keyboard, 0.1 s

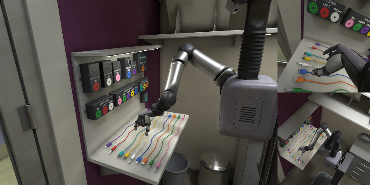R -5 404 699, -30 90 -33, -67 4 74, 42, tips 13 1 105, 13 75 106, 5 37 62, -8 34 56. Base. Camera 534, -1 30 96, 100 4 0

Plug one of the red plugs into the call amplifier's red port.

> a17 f9 w13 k3 q2 j2 x15 thumb 0 4 0 index 0 -3 0
